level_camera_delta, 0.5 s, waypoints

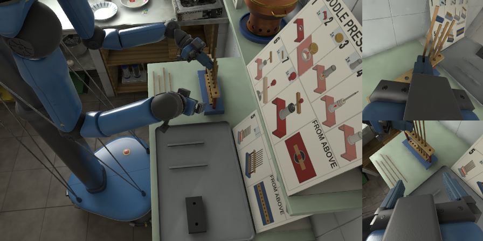R 16 741 580, 32 70 63, 89 -1 -45, 94. L 106 795 808, 72 35 -60, -64 0 -77, 4. Base. Camera 978, -2 83 56, 100 2 0

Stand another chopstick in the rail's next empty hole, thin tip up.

L500519500500500500496 B500500500
